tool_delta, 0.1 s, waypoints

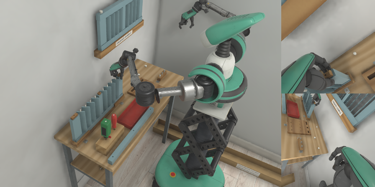R 390 974 1801, 0 100 1, -97 0 -26, 41, tips 16 9 116, 15 85 118, 6 43 74, -9 40 66, -21 39 59. L -74 1091 1339, 11 99 -3, 85 -11 -52, 15, tips 14 -31 127, 23 -62 124, 6 -62 123, -10 -40 67, -22 -39 60. Base. Camera 1291, 4 68 74, 100 -6 0

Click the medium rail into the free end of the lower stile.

R500501500500501500499t500501500i500499500m500500500r500500500l500500500 L498499516500500501486t506461483i498518492m499516492r500500500l500500500 B500500500
